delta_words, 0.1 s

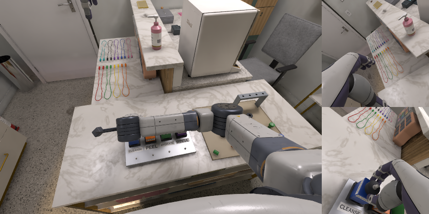R -131 568 321, -1 100 0, -16 0 99, 25, tips 15 27 124, 24 68 125, 6 66 125, -10 43 56, -22 42 51. L -195 128 465, 0 100 0, 20 0 -98, 96, tips 15 12 123, 21 -106 124, 4 -106 125, -13 -107 122, -28 -104 102. Base. Camera 688, 0 77 63, 100 0 0

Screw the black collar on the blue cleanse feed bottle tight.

R right 1 down 1 cw 3 tipright 1 close 3t500499500i500501500m500501500r500499500l501499500 L right 0 B500500500
